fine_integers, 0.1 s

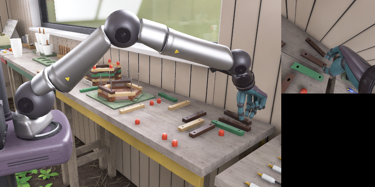R 736 -167 54, 0 0 -100, 96 29 0, 31, tips 15 23 125, 23 70 126, 6 70 125, -10 40 66, -22 39 60. Base. Camera 91 -819 422, 34 88 -32, 93 -36 -1
73631,-16700,5411,18754,25196,34,3150,1464,2326,12452,2349,6979,12563,597,6973,12514,-1003,3984,6625,-2156,3923,5969,0,0,0

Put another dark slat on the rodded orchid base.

73632,-16554,3135,18755,25207,29,3135,1463,2315,12472,2285,6987,12555,541,6981,12519,-1010,4038,6630,-2135,3928,5965,-7,-2,0
